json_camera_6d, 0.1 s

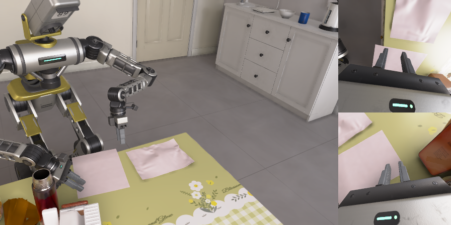R -334 275 1064, 68 61 41, 5 52 -86, 22. L -215 121 1257, 4 95 31, 44 26 -86, 36. Camera 846, 8 -86 -51
{"right": {"position": [-0.334, 0.275, 1.064], "rotation": [0.731, -0.602, -0.321, 0.050, 0.516, -0.855], "gripper": 0.022}, "left": {"position": [-0.215, 0.121, 1.257], "rotation": [0.896, -0.169, 0.411, 0.443, 0.258, -0.859], "gripper": 0.036}}

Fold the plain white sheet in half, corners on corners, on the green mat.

{"right": {"position": [-0.335, 0.284, 1.070], "rotation": [0.731, -0.602, -0.321, 0.050, 0.516, -0.855], "gripper": 0.022}, "left": {"position": [-0.224, 0.122, 1.264], "rotation": [0.899, -0.121, 0.420, 0.436, 0.195, -0.878], "gripper": 0.036}}
